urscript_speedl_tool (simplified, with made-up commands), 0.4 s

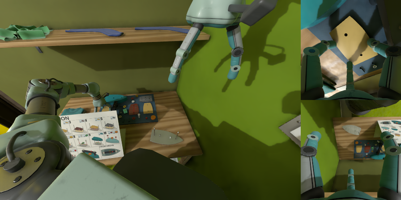R 117 123 244, 0 100 0, -91 0 42, 142, tips 0 -82 147, 71 41 147, -71 41 147. L -396 650 535, 0 100 0, 100 0 2, 79, tips 0 51 147, 38 -25 146, -37 -26 146. Base. Camera 679, -1 70 71, 100 1 0

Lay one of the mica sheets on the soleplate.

right: speedl(in_tool([0.000, 0.000, 0.000, 0.00, 0.00, 0.00]), a=5)
right: rq_move(0)
right: set_thumb([0.000, 0.000, 0.000])
right: set_index([0.000, 0.000, 0.000])
right: set_middle([0.000, 0.000, 0.000])
left: speedl(in_tool([-0.001, 0.000, -0.009, 0.00, 0.00, 0.00]), a=5)
left: rq_move(143)
left: set_thumb([0.000, -0.003, -0.001])
left: set_index([-0.002, 0.002, -0.002])
left: set_middle([0.003, 0.001, -0.002])
set_base([0.000, 0.000, 0.000])
